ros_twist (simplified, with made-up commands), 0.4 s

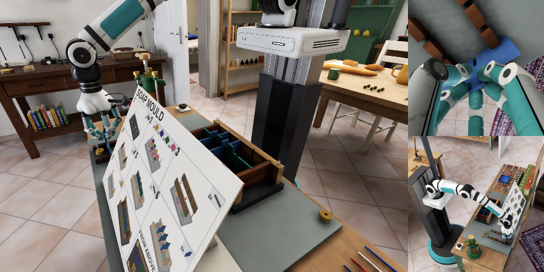R 770 -8 93, 0 0 -100, 100 -1 0, 21, tips 0 -20 147, 16 -5 148, 11 15 147, -10 13 147, -17 -6 147. Base. Camera 782 674 441, -43 -74 -52, -86 50 0

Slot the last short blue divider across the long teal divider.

twist: {linear: {x: 0.000, y: 0.000, z: 0.000}, angular: {x: 0.00, y: 0.00, z: 0.00}}
gripper: {position: 0.011}
thumb: {thumb_x: 0.000, thumb_y: 0.014, thumb_z: 0.000}
index: {index_x: 0.003, index_y: 0.000, index_z: -0.002}
middle: {middle_x: -0.002, middle_y: -0.002, middle_z: 0.001}
ring: {ring_x: -0.002, ring_y: 0.004, ring_z: -0.002}
little: {little_x: -0.002, little_y: -0.002, little_z: -0.001}
cmd_vel: {linear: {x: 0.000, y: 0.000}, angular: {z: 0.000}}
